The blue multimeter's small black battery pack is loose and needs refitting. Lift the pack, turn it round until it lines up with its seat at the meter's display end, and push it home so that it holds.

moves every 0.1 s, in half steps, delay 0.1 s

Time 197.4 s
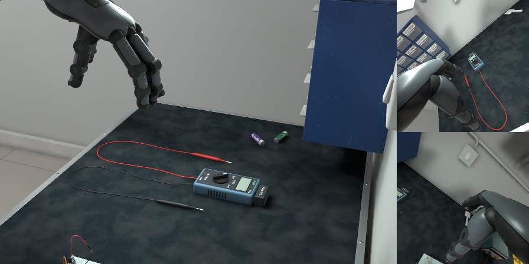C527 R471562399500600500594500465096t517487622i529606624m506607625r482607621e383528346 L454584492500600499406500534096t517513622i529394623m506393625r482393621e358559549

hold
Lm500502500
Lm500519499r501511501
Lm500544486r504542495
Li500501500m500555464r505563468
Lm500541458r504551450
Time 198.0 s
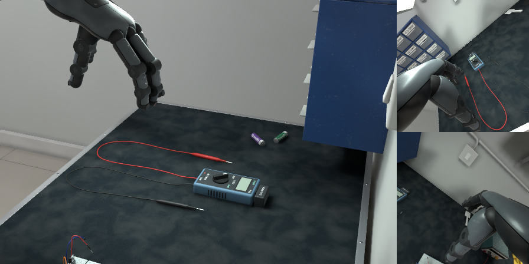C527 R471562399500600500594500465096t517487622i529606624m506607625r482607621e383528346 L454584492500600499406500534086t517513622i529394623m506427617r485423620e358559549

Lm500518469r501524457
hold
Lm500502493r500501493
Lm500500496r500499495
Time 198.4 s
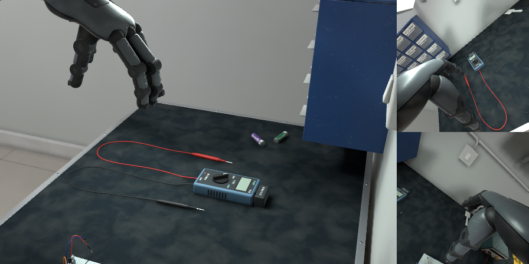C527 R471562399500600500594500465096t517487622i529606624m506607625r482607621e383528346 L454584492500600499406500534071t517513622i529395623m506456578r487461571e357559549

R500504500 L500504500m500500497
R500516500e500516500 L500516500e500516500
R500532500e500532500 L500532500e500534500
R500546500e500542498 L500544500e498542500
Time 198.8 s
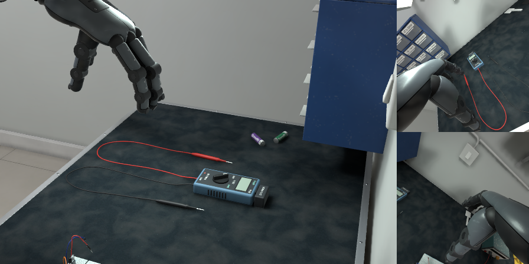C527 R471566399500600500594500465096t517487622i529606624m506607625r482607621e384531346 L454588492500600499406500534071t517513622i529395623m506456575r487460567e357563549

R500548500e500544498 L500548500e498540500
R500546498e500544498 L500546500e498542500
R500540498e500540500 L500540498e500542500
R500542500e500540500 L500540500e500542500
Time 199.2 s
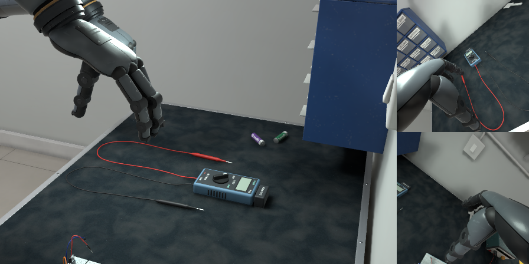C527 R471576399500600500594500465096t517487622i529606624m506607625r482607621e384541346 L454598492500600499406500534071t517513622i529395623m506456575r487460567e357572549

R500538500e500540500 L500538500e500538500
R498538500e500540500 L500538500e500538500
R498538500e500540500 L498540500e500542500
R500538500e500540502 L498538500e500542500
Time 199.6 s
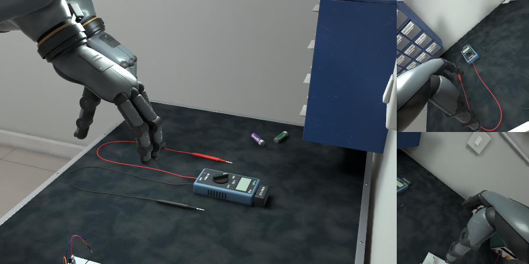C527 R471583399500600500594500465096t517487622i529606624m506607625r482607621e384547346 L454606492500600499406500534071t517513622i529395623m506456575r487460567e357578549

R500528500e500536504 L500528500e504538500
R500514500 Le504522500
hold
hold
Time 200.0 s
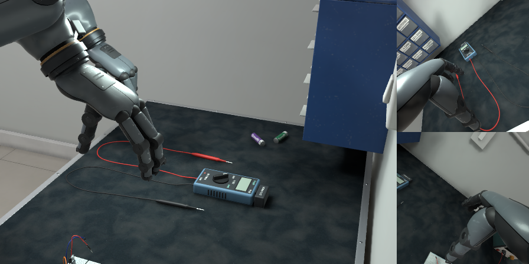C527 R471588399500600500594500465096t517487622i529606623m506607625r482607621e383554346 L454610492500600499406500534071t517513622i529395623m506456575r487460567e358586549

hold
hold
hold
Le506520497
Le510540495
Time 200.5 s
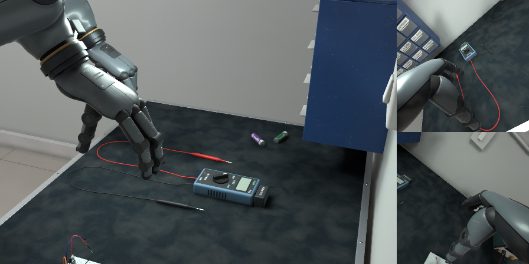C527 R471588399500600500594500465096t517487622i529606624m506607625r482607621e384554346 L454610492500600500406500534071t517513622i529395623m506456575r487460567e358587549

Le515552490
Le515558488
Le519558484
Le520558482
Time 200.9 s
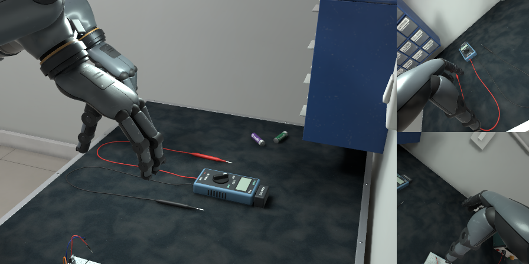C527 R471588399500600500594500465096t517487622i529606623m506607625r482607621e383554346 L454610492500600499406501534071t517513622i529395623m506456575r487460567e361599546

L507502493502504500500t500495501i499510501e524542483
L526506483506514497500t500490502i499516502e533508491
L547508469509524493500t500490501i499515501
R500500500 L566512457513534489500t500488500i500506500
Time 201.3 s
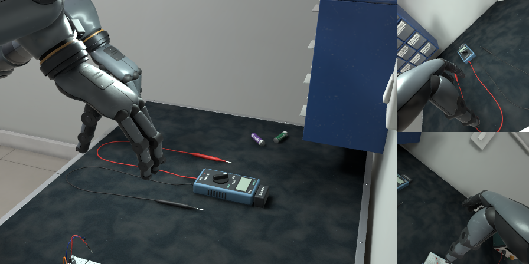C527 R471588399500600500594500465096t517487622i529606624m506607625r482607621e383554346 L459611489503600503410501543055t517504624i528410625m506456575r487460567e369601544

L579514448513542487500t500488500i500504500
L587516443513546485500t500497500i500504500
L591516443512548481500t500487500i499517499m500500498r500500498
L591516445512548479500t500499500i500501500m500500499r500500499
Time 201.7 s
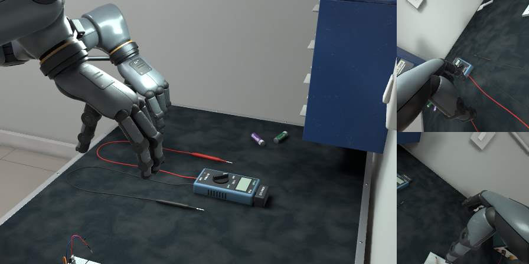C527 R471588399500600500594500465096t517487622i529606624m506607625r482607621e383554346 L475614479513599510426503567044t517495624i527415625m506456575r487460567e380593542

L591516445508548479500t500499500i500497500m500500501r500500501
L593518443506550477500t500503500m500500501r500500501
L591520443504550478500
L589520443504550476500
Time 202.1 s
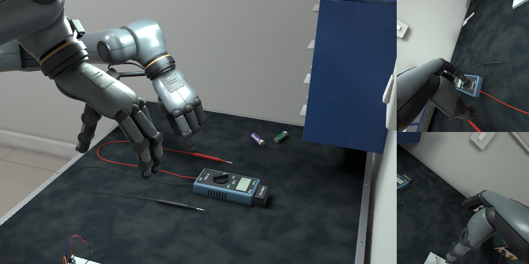C527 R471588399500600500594500465096t517487622i529606624m506607625r482607621e383554346 L495618468530595509455506589041t517493624i527415625m506456575r487460567e396593533

L587518445502548476500
L583516449500546478500
L578516452498542480500
L568514459498538482500
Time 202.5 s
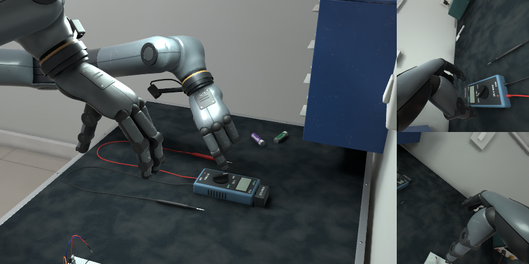C527 R471588399500600500594500465096t517487622i529606624m506607625r482607621e383554346 L515621457546589497489509599041t517493624i527415625m506456575r487460567e411599517

L559512466496532484500
L549508471497526486500
L540508476497522488500
L532506481497518490500
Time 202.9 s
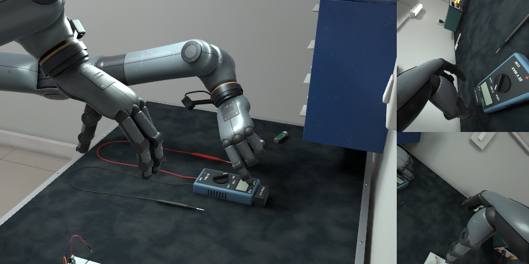C527 R471588399500600500594500465096t517487622i529606624m506607625r482607621e383554346 L527624449553583484512511599041t517493624i527415625m506456575r487460567e421597499

L521504486497512494500
L509502493
hold
hold
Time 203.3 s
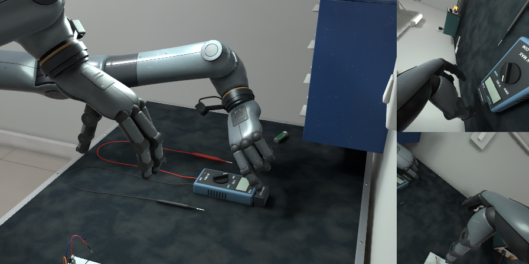C527 R471588399500600500594500465096t517487622i529606624m506607625r482607621e383554346 L531625447555581479520512597041t517493624i527415625m506456575r487460567e425591489

hold
hold
L504516498500500498500
L506534495
L506544495500502498500
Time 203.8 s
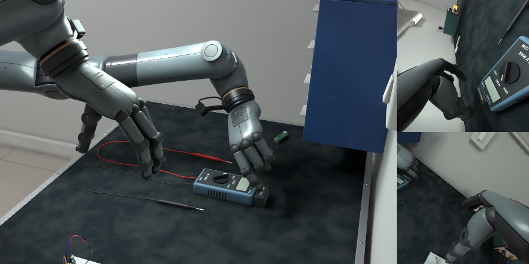C527 R471588399500600500594500465096t517487622i529606624m506607625r482607621e384554346 L531627447555581479520512597041t517493624i527415625m506456575r487460567e425592487

L506542497
L502534498500500498500
L500524498
L498514502
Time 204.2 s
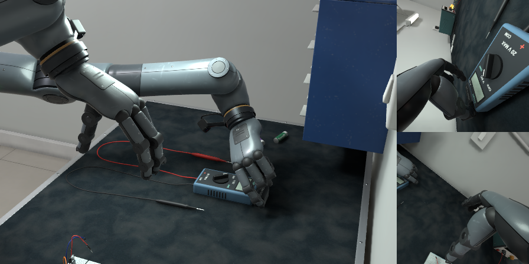C527 R471588399500600500594500465096t517487622i529606623m506607625r482607621e384554346 L532634446556580479521512597041t517493624i527415625m506456575r487460567e426592484

hold
Lt501500500
hold
Lt502497500i500503500
Lt501496500i499505500
